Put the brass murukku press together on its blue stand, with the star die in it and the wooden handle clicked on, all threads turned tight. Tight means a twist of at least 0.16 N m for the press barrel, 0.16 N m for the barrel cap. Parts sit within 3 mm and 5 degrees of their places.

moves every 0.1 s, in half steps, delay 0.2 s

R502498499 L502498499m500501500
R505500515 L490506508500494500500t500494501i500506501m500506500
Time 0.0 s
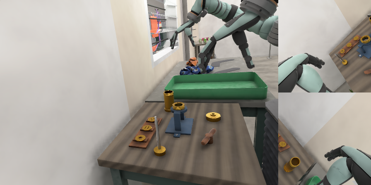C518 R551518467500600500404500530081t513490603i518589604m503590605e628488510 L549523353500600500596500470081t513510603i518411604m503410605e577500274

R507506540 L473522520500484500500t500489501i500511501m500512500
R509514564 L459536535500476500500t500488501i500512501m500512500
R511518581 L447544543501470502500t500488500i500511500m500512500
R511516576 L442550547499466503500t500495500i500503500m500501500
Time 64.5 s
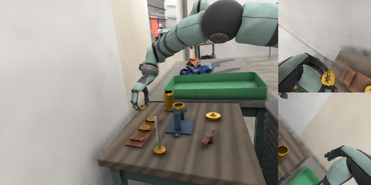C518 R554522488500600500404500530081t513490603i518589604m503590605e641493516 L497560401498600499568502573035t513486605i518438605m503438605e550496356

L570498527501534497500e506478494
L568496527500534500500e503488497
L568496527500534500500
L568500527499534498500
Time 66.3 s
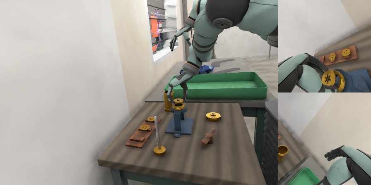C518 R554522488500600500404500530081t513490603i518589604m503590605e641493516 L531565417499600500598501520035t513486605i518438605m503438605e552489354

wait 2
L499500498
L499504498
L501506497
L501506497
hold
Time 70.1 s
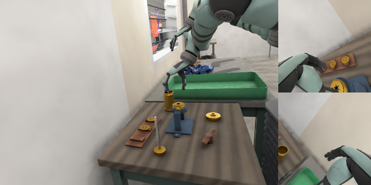C518 R554522488500600500404500530081t513490603i518589604m503590605e641493516 L531555424499600499600501508054t512494605i518427605m503427605e553486355

L496502601503558501500
L496506601503558501500
L496514594502554499500
L497526565503538501500
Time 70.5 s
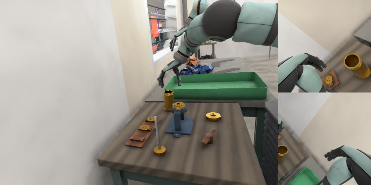C518 R554522488500600500404500530081t513490603i518589604m503590605e641493516 L529556445500600499594500466063t512498605i518423605m503423605e552498363

L498534532503522501500
L500522513
hold
L503498497503500501500
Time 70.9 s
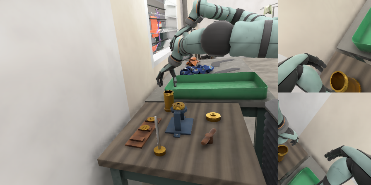C518 R554523488500600500405500530081t513490603i518589604m503590605e641493516 L528562460500600499580499441063t512498605i518423605m503423605e554509372

hold
hold
L501516497
L501534497
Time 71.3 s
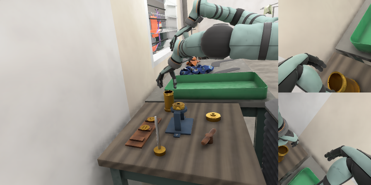C518 R554522488500600500404500530081t513490603i518589604m503590605e641493516 L528563461500600500580500440063t512498605i518423605m503423605e554510372

L501540497
L501534497
L501526497
L503516497
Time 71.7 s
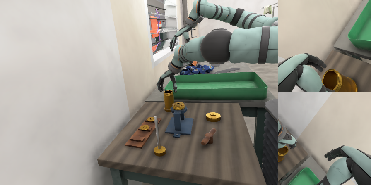C518 R554523488500600500404500530081t513490603i518589604m503590605e641493516 L528569461500600500580500440063t512498605i518423605m503423605e554513373

L503506497
hold
hold
Lt500499500i500503500m500503500
